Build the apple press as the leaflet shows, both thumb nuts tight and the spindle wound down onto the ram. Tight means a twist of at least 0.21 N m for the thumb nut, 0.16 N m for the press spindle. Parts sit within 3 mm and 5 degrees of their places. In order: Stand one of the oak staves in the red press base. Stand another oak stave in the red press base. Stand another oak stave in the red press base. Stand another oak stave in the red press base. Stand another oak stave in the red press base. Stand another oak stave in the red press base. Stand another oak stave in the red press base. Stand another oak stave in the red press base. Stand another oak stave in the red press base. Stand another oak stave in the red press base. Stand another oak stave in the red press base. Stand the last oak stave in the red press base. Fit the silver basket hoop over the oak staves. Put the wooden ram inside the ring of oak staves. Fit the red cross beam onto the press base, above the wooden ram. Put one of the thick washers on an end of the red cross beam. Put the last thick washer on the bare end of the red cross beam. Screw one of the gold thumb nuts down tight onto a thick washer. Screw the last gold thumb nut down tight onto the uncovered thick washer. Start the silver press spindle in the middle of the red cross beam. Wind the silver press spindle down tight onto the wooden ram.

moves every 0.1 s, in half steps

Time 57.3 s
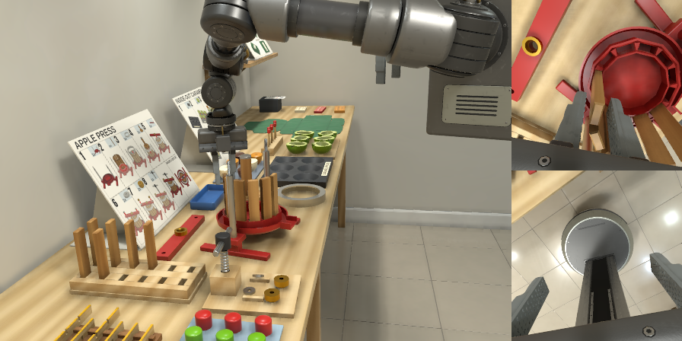C517 R579538554500600500552500585110e592449613 L478590528500600500599500512024e491493475

L500470500
L499438497
L491418485500504500500
L478418469500508500500
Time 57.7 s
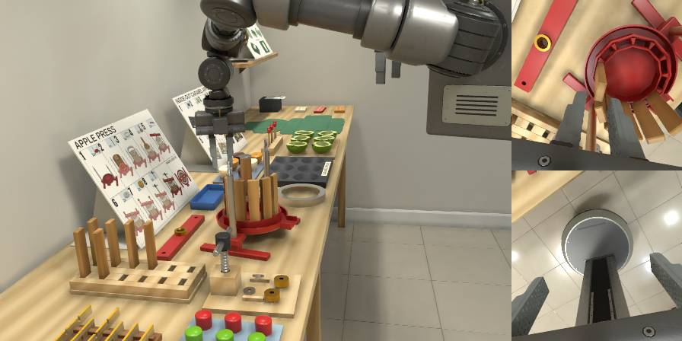C517 R579538554500600500552500585110e592449613 L476578526500600500599500510024e492486472

L459444443500512500500
L442472423498514499500
L432494410498516499500
L429500411500518500500
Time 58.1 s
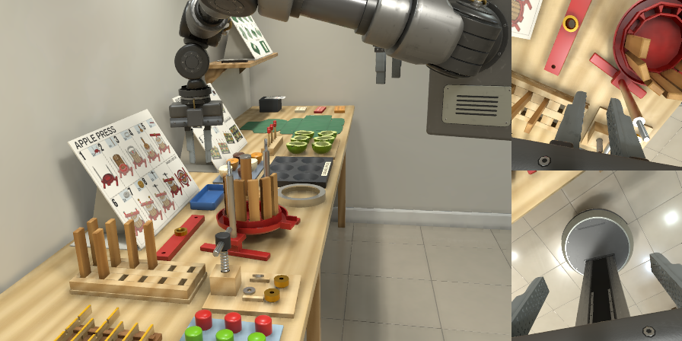C517 R579538554500600500552500585110e592449613 L464572510500600500600500500024e492481461

L433502413500518500500
L434504411500518500500e498512454
L436512412500518500500e496522459
L436526416500518500500e495526470
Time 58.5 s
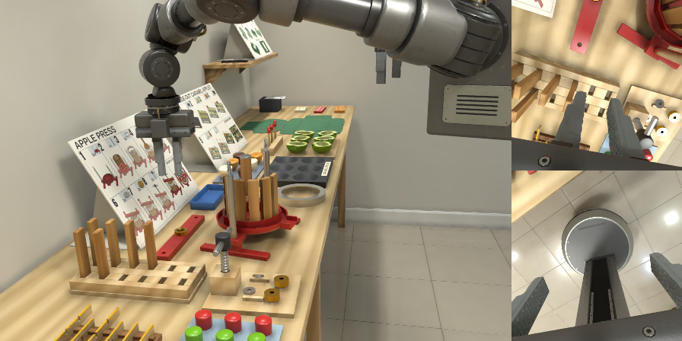C517 R580538554500600500552500585110e592449613 L451574492500600501599500487024e492484451

L440546422499516502500e491544476
L449562435499512502500e488554486
L469568456499508502500e488562493
L483562478e492550499
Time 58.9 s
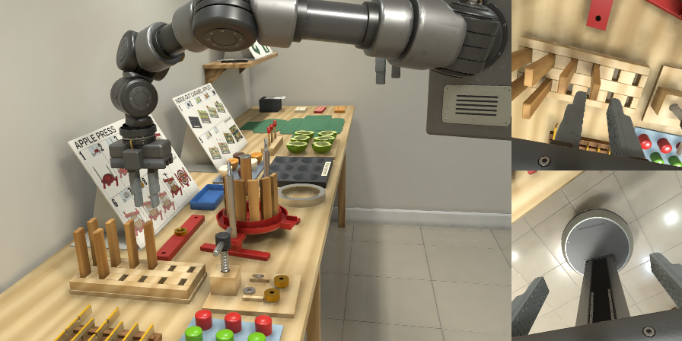C517 R579538554500600500552500585110e592449613 L441587480500600500598500479024e490494448

L496538494e496530500
L500514500500500500500e498514499
Le499502502
hold
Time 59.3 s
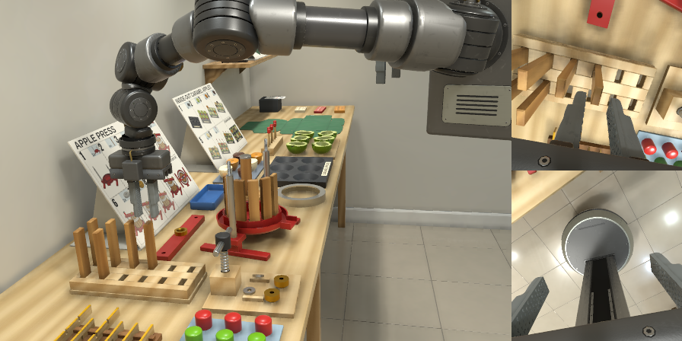C517 R579538554500600500552500585110e592449613 L441590480500600500598500479024e489498448

hold
hold
L500516500
L502534501
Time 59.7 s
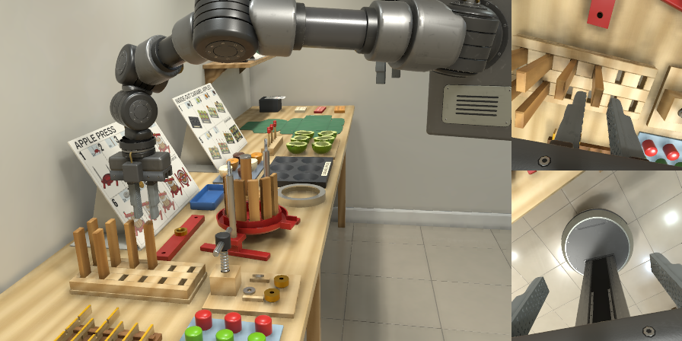C517 R579538554500600500552500585110e592449613 L441591480500600500598500479024e489499448

L502544501
L500540500
L500526500
hold
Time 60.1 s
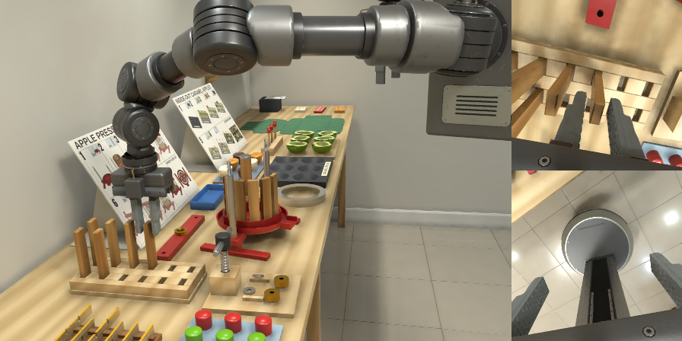C517 R579538554500600500552500585110e592449613 L441599480500600500598500479024e488504449

hold
L500498500500500500476
hold
hold
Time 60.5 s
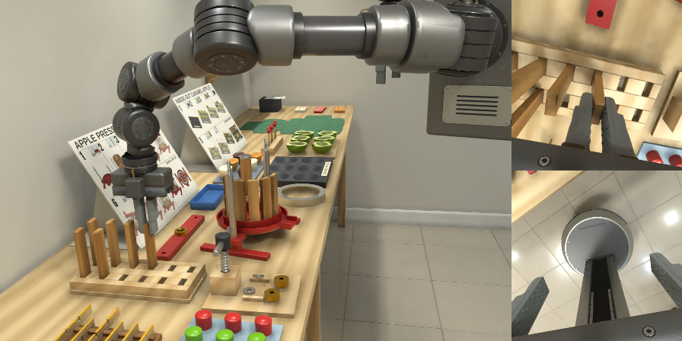C517 R579538554500600500552500585110e592449613 L441599480500600500598500479009e488504449

hold
hold
hold
L501470498
L500440500
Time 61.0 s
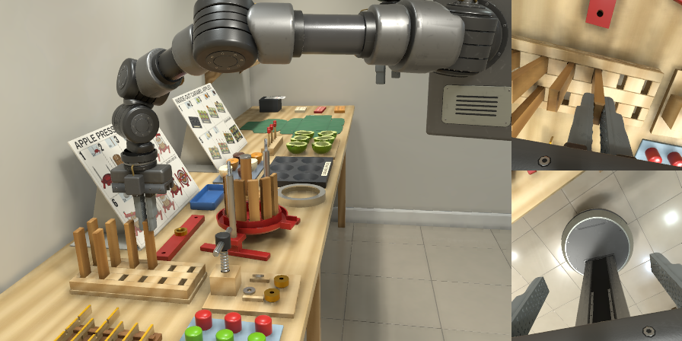C517 R579538554500600500552500585110e592449613 L441595480500600500598500479009e488503449

L502410501
L507402505
L519402526500502500500
L533416549498506499500
